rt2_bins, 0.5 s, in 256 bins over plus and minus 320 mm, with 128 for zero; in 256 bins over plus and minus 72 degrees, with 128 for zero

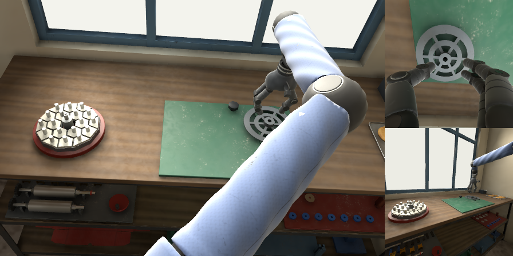R 928 -594 113, 0 2 -100, -10 99 2, 62, tips 0 -43 177, 15 42 178, -15 41 178. Base. Camera -4 -320 986, 67 1 -74, 9 -99 7

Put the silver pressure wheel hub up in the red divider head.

0 128 125 120 127 128 127 152 128 128 128 128 128 128 128 128 128 128 128 128
